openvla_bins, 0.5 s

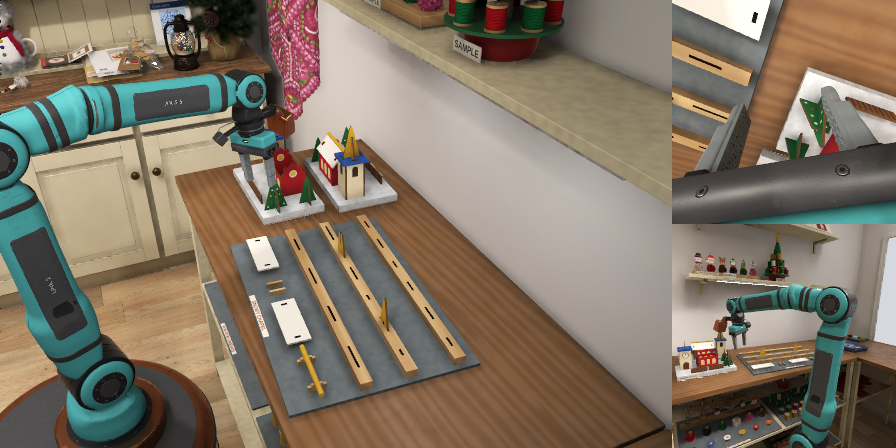R -185 -111 1544, 12 87 47, -79 -20 57, 65. Base. Camera 893, -2 -84 -54

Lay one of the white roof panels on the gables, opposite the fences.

129 168 108 126 70 85 151 128 128 128
